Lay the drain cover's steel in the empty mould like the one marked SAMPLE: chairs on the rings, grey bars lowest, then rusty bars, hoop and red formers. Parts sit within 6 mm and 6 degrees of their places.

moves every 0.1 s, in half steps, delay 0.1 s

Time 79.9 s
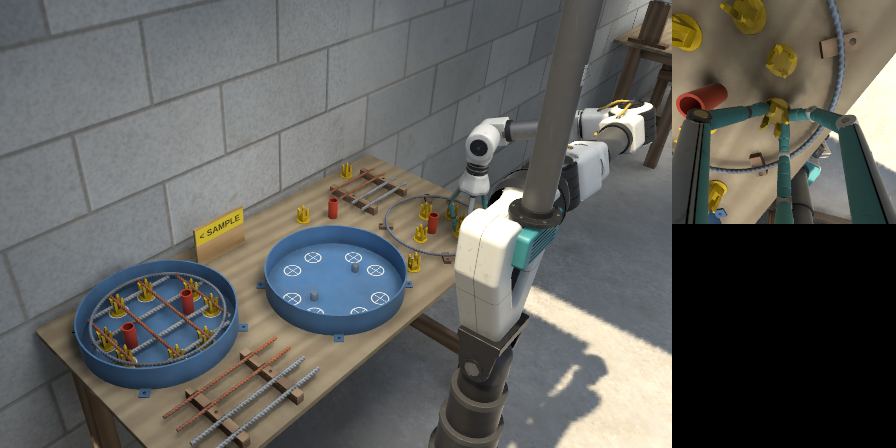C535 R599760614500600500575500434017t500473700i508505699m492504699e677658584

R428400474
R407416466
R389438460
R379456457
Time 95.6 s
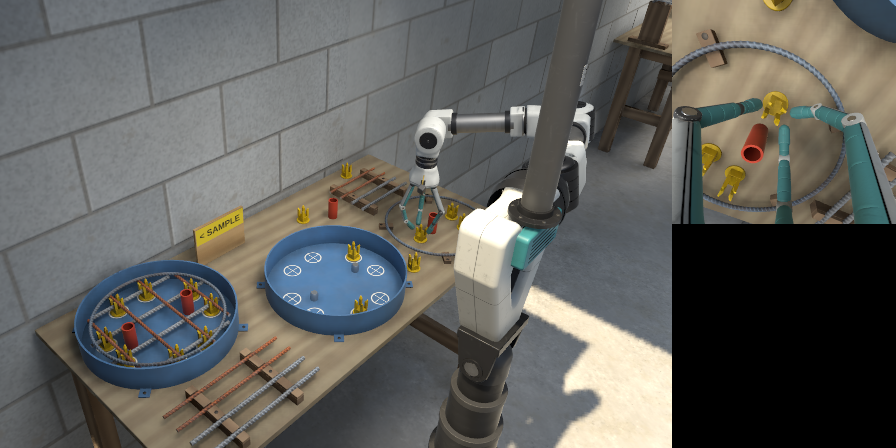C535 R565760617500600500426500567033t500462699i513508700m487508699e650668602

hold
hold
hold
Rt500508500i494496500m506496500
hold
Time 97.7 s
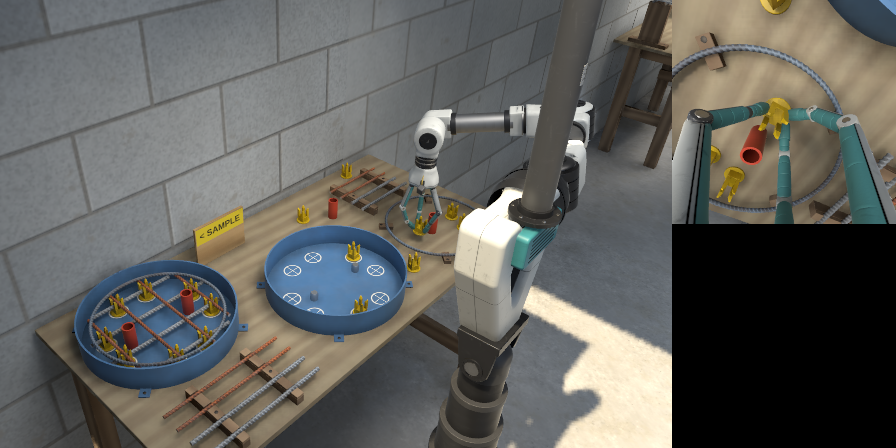C535 R564756616500600500426500567017t500473701i508505699m493505699e650667602

R444418433
R429442420
R421462411
R418482407
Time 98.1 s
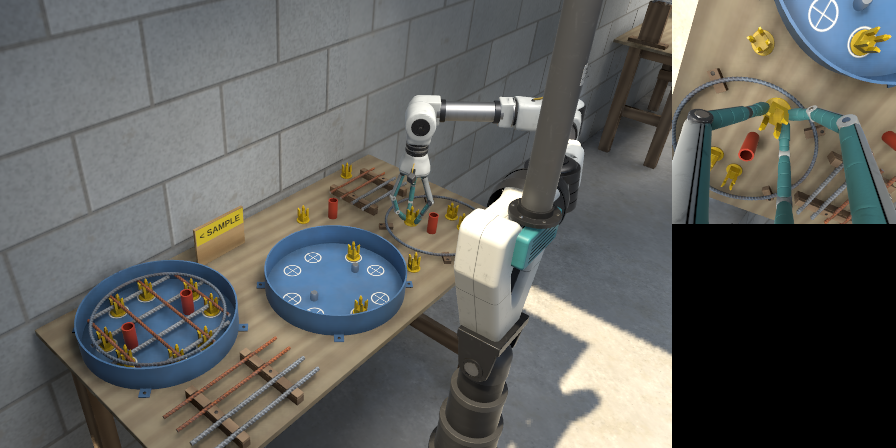C535 R553743605500600501426500567017t500473701i508505699m493505699e644665605

R418500405498498500500e410508524
R420518407
R423536413
R434558426
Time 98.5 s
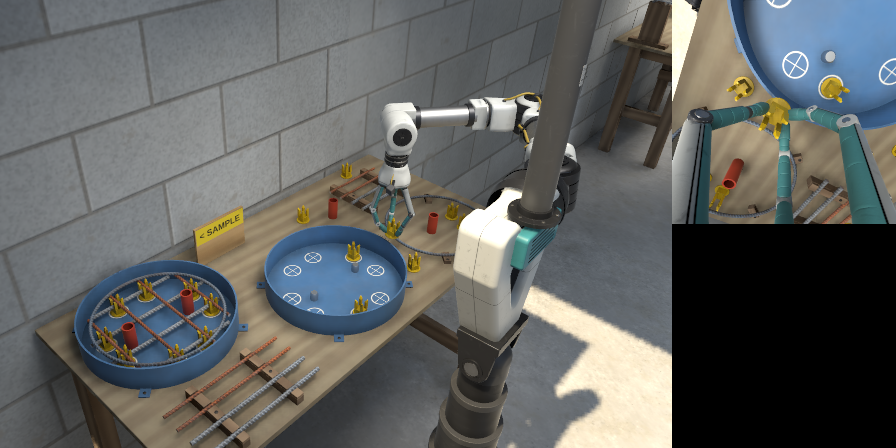C535 R539744588500600500425500567017t500473701i508505699m493505699e627667610

R451578442
R469582461
R484576479
R495558490
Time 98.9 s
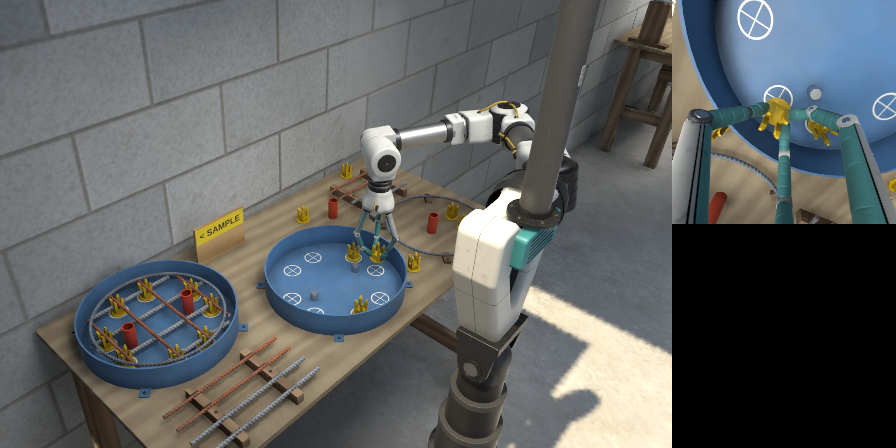C535 R530757579501600500425501567017t500473701i508505699m493505699e613673611

R500542496
R500522498
hold
hold
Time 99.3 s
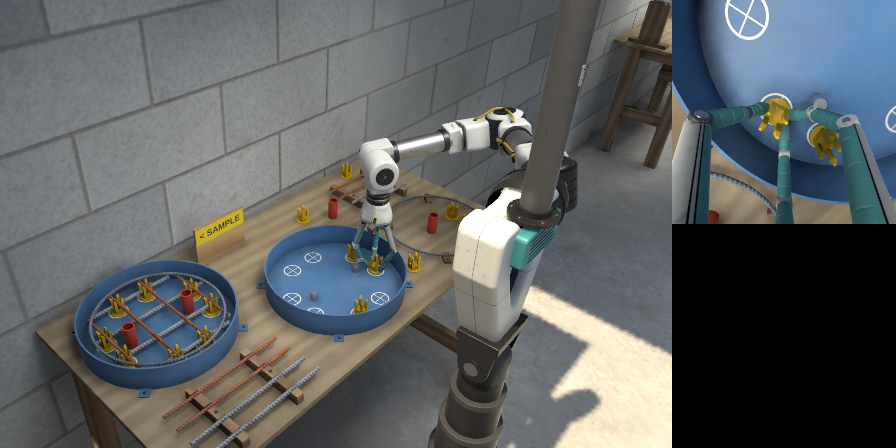C535 R530765578500600500425500567017t500473701i508505699m493505699e611677610

hold
Rt500492500i506504500m494504500
Ri505503499m495503499
Rt500492500m495503499
Rt500492499i503502500m497502500
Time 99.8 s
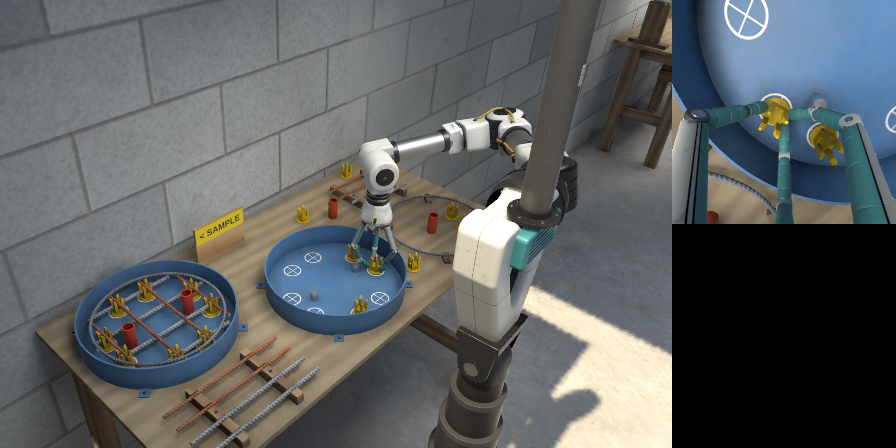C535 R530765578500600500425500567026t500467700i511507699m489507699e612677610

Ri501500501m499500501
Rt500498499
Rt500501500
Rt500502500
hold
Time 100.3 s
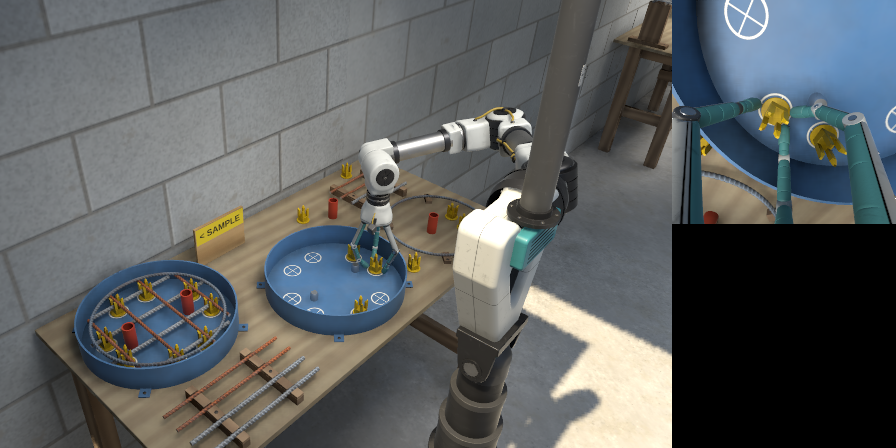C535 R530765578500600500425500567033t500461700i514508699m487508699e612677610

hold
R500474496
R502448496
R506416499500506502500
R518400502498516502500e536456503
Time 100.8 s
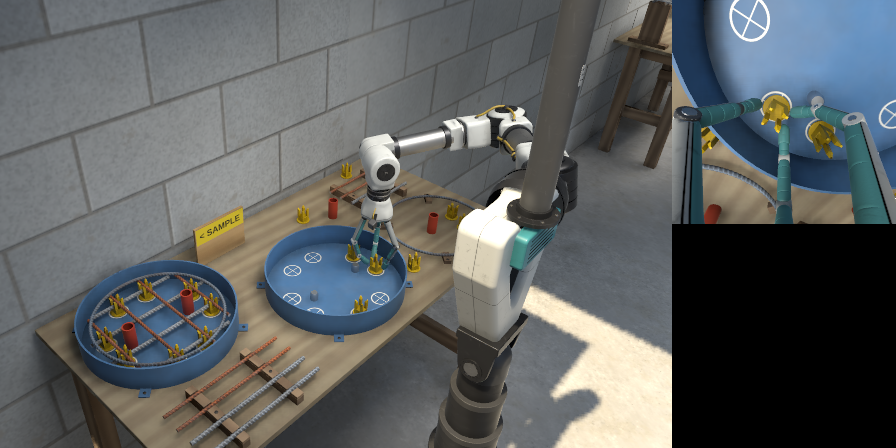C535 R530760578500600500425500567033t500462700i514508699m487508699e612676610

R538402505496526504500
R561418511494534505500
R585448515493538507500
R599474519493540509500
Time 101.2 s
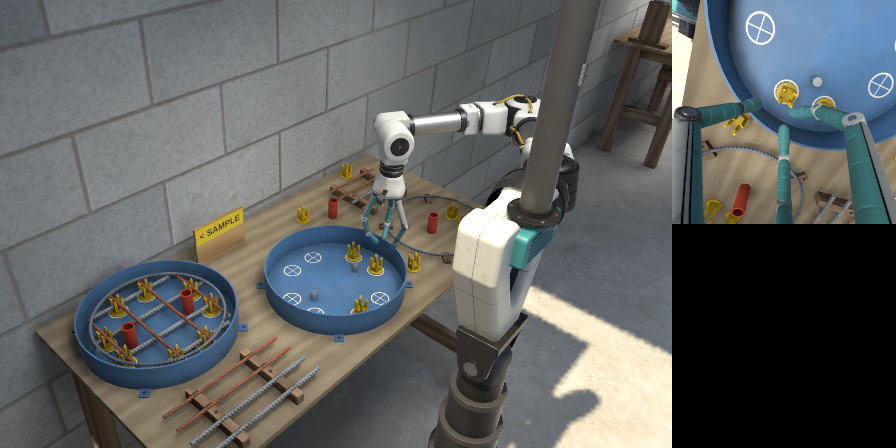C535 R537744580496600497437500578033t500462700i514508699m487508699e621668610

R603506519495540508500
R595530516495538508500
R569552510495530506500
R540560505498518504500
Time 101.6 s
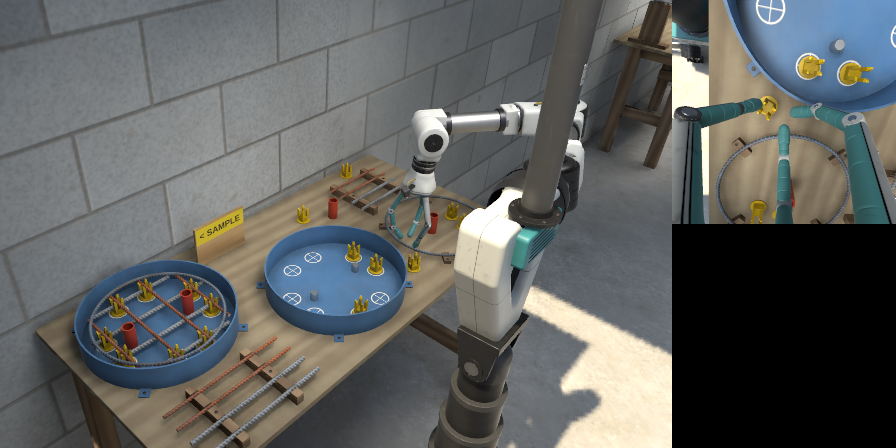C535 R554745584490599496457500591033t500462700i514508699m487508699e645666604

R516546501
R504522498
hold
hold
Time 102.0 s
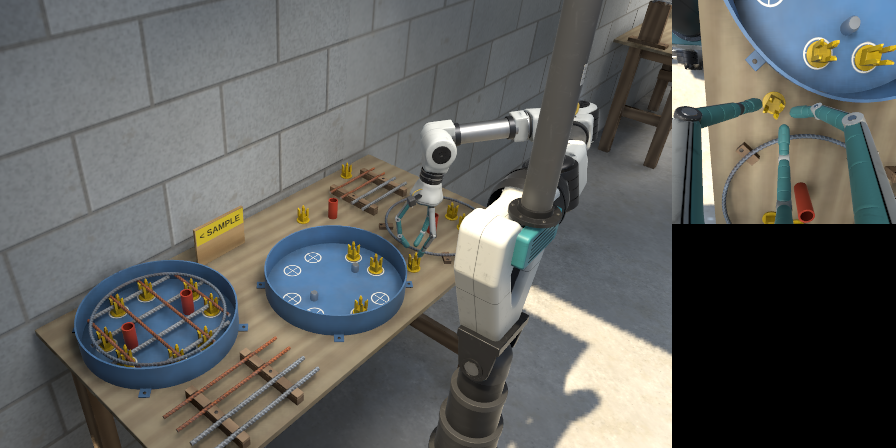C535 R557753584489599495462500593033t500462700i514508699m487508699e652667601

hold
R500528496500502500500
R498556496
R500570496
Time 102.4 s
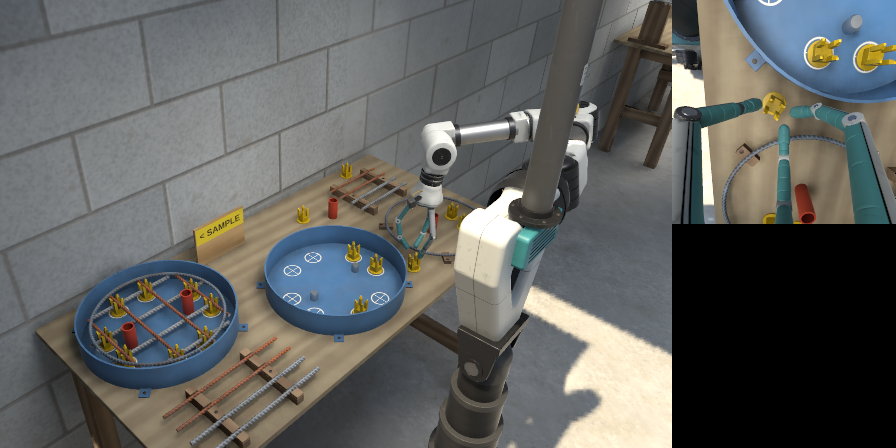C535 R558755584489599495463500593033t500462700i514508699m487508699e652667601

R500562498
R500538498
R500518496
hold
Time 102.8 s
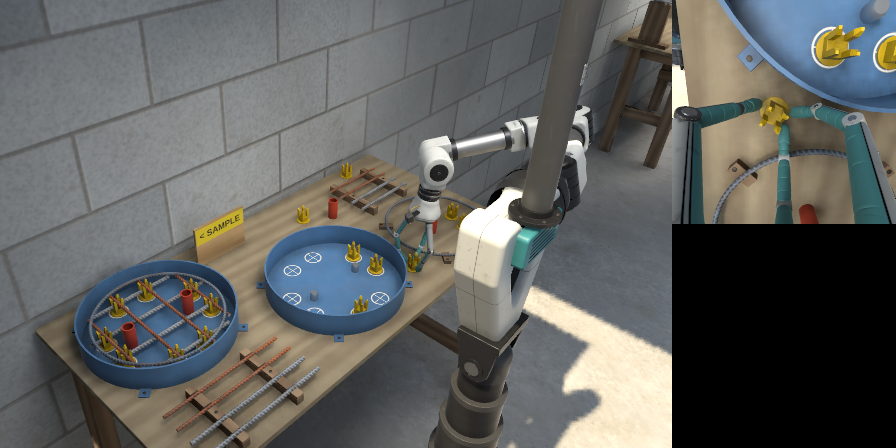C535 R558765584489599495463500593033t500462700i514508699m487508699e650670602

hold
hold
Rt500508500i494497500m505497500
hold
Rt500508500
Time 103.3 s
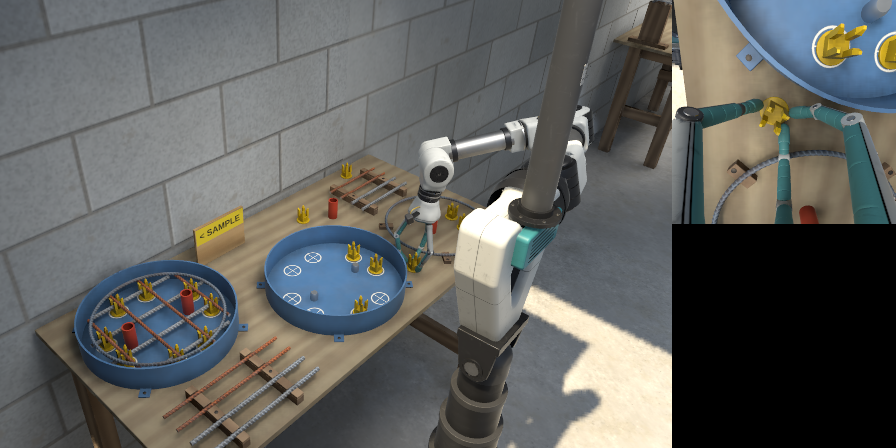C535 R558766584489599495463500593023t500468700i509505699m491506700e650670602

Rt500508500m502499500
Rt500508500
Rt500508500i499498500m502498500
Rt500510499i498496500m502496499
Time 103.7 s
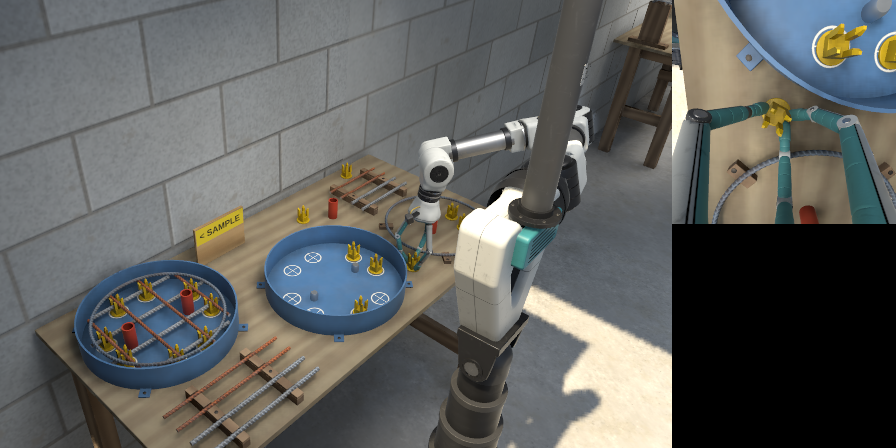C535 R558766584489599495463500593019t500473700i508506700m492506700e650670602

Rt500511498i497494500m503494499
Rt500512497i497492499m503492498
Rt500511497i496490497m504490497
Rt500510497i497489496m504489496
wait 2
